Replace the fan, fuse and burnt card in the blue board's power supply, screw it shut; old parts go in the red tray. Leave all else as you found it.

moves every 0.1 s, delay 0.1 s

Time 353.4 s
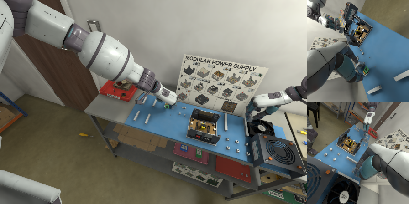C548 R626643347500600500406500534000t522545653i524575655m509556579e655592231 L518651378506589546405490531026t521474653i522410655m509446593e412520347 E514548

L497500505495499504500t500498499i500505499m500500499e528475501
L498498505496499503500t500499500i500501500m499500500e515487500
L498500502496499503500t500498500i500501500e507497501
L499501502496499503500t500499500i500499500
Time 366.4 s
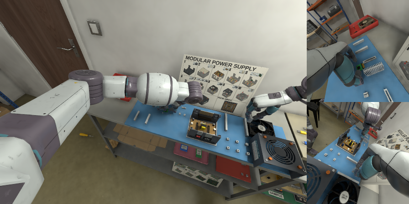C548 R626643347500600500406500534000t522545653i524575655m509556579e655592231 L518668376500600509596502473021t524471633i525412635m509446593e437592346 E514548

L500506500
hold
hold
hold
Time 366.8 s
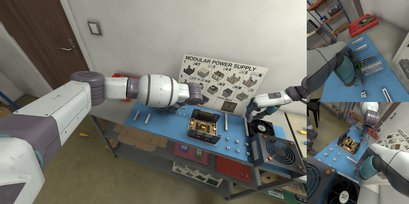C548 R626643347500600500406500534000t522545653i524575655m509556579e656592232 L519670376501600509596502473021t524471633i525412635m509446593e437592345 E514548

hold
L500501500
hold
L500501500
L500501500
L500502500
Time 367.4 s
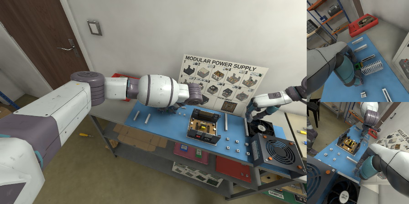C548 R626643347500600500406500534000t522545653i524575655m509556579e656592232 L519670376501600509596502473021t524471633i525412635m509446593e438593345 E514548

hold
L500501500
L500501500
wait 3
L500501500
L500501500500499499500
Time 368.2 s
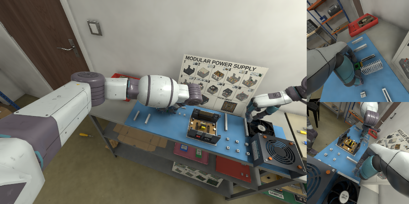C548 R626643347500600500406500534000t522545653i524575655m509556579e656592232 L519671376501600509596502473021t524471633i525412635m509446593e437593345 E514548

hold
L499501500500500500500t501501500
L500501500
L500501500t500497501i500503501
Lt500496501i500504501
